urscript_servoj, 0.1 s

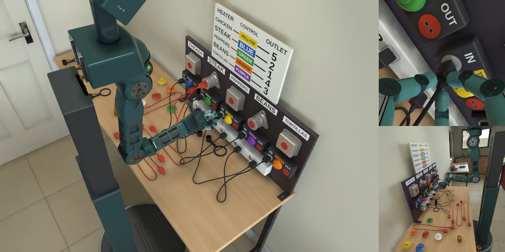R joints -2 -14 113 42 -65 28, 485 95 183, 91 11 -39, 30 -83 46, 17, tips 0 -16 152, 14 8 153, -15 9 153. Torso joints 805. Base. Camera -155 -804 1308, 33 59 -73, 88 -48 1
servoj([-0.0435, -0.2423, 1.9729, 0.7260, -1.1280, 0.4847])
rq_move(226)
set_thumb([0.000, -0.016, 0.152])
set_index([0.014, 0.008, 0.153])
set_middle([-0.015, 0.009, 0.153])
set_torso([0.805])
set_base([0.000, 0.000, 0.0000])

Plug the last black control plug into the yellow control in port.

rq_move(236)
set_thumb([0.000, -0.013, 0.151])
set_index([0.011, 0.006, 0.151])
set_middle([-0.010, 0.006, 0.151])
